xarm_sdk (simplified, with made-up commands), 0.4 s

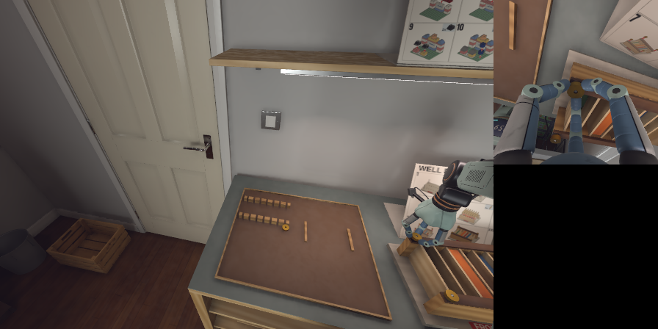R 551 -235 991, -1 1 -100, -12 -99 0, 22, tips 0 -18 146, 16 9 146, -17 10 146. Base. Camera 55 229 1574, 78 18 -60, 22 -98 0
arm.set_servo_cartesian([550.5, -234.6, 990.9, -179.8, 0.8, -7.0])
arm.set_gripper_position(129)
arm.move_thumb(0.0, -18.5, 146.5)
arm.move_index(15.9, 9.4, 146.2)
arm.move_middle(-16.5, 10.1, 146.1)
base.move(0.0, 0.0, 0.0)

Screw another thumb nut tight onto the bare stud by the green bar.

arm.set_servo_cartesian([548.4, -234.1, 990.8, -180.2, 0.7, -57.1])
arm.set_gripper_position(41)
arm.move_thumb(0.0, -10.8, 143.3)
arm.move_index(4.0, 6.1, 141.1)
arm.move_middle(-7.1, 2.0, 141.0)
